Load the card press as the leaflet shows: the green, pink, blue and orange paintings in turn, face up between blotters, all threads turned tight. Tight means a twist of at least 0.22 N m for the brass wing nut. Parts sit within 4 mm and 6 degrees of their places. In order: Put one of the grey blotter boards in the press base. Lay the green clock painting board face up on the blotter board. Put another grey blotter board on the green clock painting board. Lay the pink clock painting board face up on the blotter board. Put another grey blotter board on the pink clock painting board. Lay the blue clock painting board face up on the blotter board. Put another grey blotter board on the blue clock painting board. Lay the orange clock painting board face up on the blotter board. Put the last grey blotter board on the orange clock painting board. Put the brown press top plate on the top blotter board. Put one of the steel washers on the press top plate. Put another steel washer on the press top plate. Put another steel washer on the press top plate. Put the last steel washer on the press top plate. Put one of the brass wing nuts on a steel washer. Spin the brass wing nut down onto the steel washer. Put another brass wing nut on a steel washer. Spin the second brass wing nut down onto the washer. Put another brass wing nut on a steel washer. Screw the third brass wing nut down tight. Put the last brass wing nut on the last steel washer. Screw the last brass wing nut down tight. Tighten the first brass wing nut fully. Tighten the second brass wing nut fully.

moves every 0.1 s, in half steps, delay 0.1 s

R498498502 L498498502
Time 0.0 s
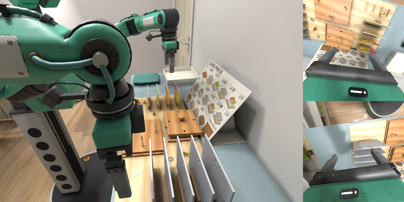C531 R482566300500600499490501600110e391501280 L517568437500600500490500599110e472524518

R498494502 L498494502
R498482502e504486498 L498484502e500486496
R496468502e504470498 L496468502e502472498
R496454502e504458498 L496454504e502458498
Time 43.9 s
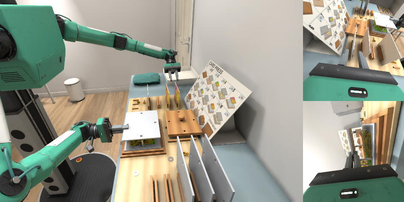C531 R466617386600500504500600500004e406582299 L531608490504552415400500496030e440551542

L498498498
hold
hold
R498502500 L497500494
R498508500 L497506486
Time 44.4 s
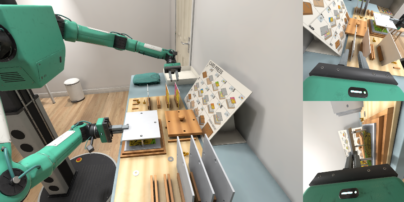C531 R466617386600500504500600500004e406582299 L531608489504552415400500496030e440551542

R498516500500500502500 L498514474498502498500
R498522500500500504500 L497520466
R498526500499500506500e505502507 L497520464
R498528500499500508500 L497518470
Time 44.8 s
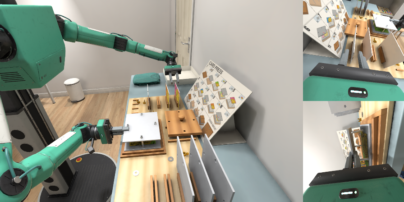C531 R466621386600502504498600500004e406583300 L531612484504551414400501496030e441553538

R498522500499500510500 L498510480
R498516500499500508500 L497504490500500500470
R498508500499500506500
R498502500500500502510 L498498500
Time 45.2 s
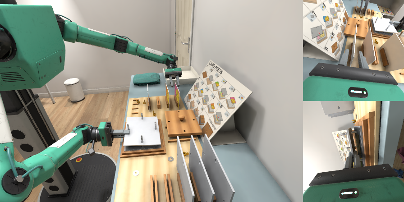C531 R466626386600508504492600499004e406583300 L531614480504551414400501497030e441554537

R498498500500500500509
hold
hold
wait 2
R494500499 L496490500
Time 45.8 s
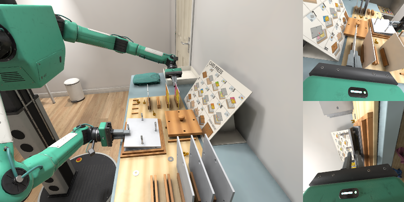C531 R466626386600509504491600499013e406583300 L531614480503551414400501497001e442554537

R486500499 L496452498
R476498498 L496412496
R464494499 L498394482
R458490498 L498400462e506452519
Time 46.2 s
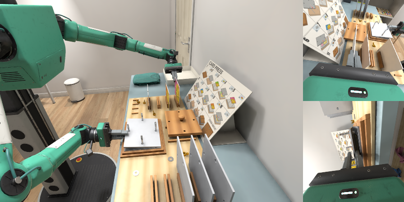C531 R463626386600509504491600499013e405583300 L531602479504551414400501496001e440550541

R462478496 L496412433500500504500
R472462497500500500517 L494426415499500510500
R486440499e505482486 L487444406498500524500
R498422500500500498500e513478485 L478458410498500538500
